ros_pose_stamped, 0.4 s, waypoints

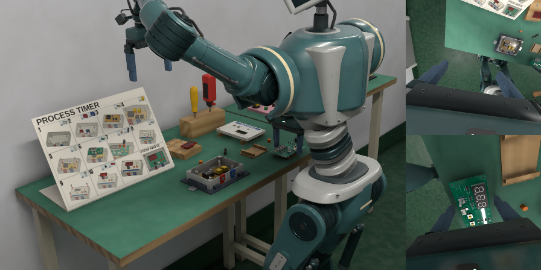R 297 -231 27, 0 0 -100, 100 0 0, 90. L 321 345 439, 0 0 -100, 0 -100 0, 110. Base. Camera -752 1198 818, 67 -64 -38, -71 -71 -4
right_pose: {position: {x: 0.2967, y: -0.2310, z: 0.0271}, orientation: {x: 0.708, y: 0.706, z: 0.000, w: 0.001}}
right_gripper: {position: 0.0898}
left_pose: {position: {x: 0.3214, y: 0.3445, z: 0.4385}, orientation: {x: 1.000, y: 0.000, z: 0.000, w: 0.000}}
left_gripper: {position: 0.1100}
base: {forward: 0.0000, left: 0.0000, turn_left: 0.000}

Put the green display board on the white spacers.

right_pose: {position: {x: 0.2970, y: -0.2310, z: 0.0251}, orientation: {x: 0.709, y: 0.706, z: 0.001, w: 0.001}}
right_gripper: {position: 0.0498}
left_pose: {position: {x: 0.3214, y: 0.3446, z: 0.4384}, orientation: {x: 1.000, y: 0.000, z: 0.000, w: 0.000}}
